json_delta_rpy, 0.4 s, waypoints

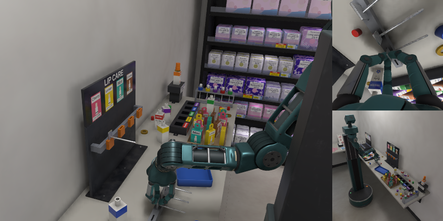R 0 439 62, 0 9 -100, -87 -49 -4, 0, tips 0 -6 152, 10 6 152, -6 3 151. Base. Camera -679 244 708, 88 23 -41, 28 -96 5

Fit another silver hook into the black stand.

{"arm": {"position": {"x": 0.0, "y": 0.1, "z": 15.1}, "rotation": {"roll": -0.1, "pitch": 0.0, "yaw": 0.0}, "grip": 0.12, "thumb": {"thumb_x": 0.0, "thumb_y": 19.0, "thumb_z": -13.0}, "index": {"index_x": -27.0, "index_y": -15.0, "index_z": -20.0}, "middle": {"middle_x": 22.0, "middle_y": -13.0, "middle_z": -18.0}}}
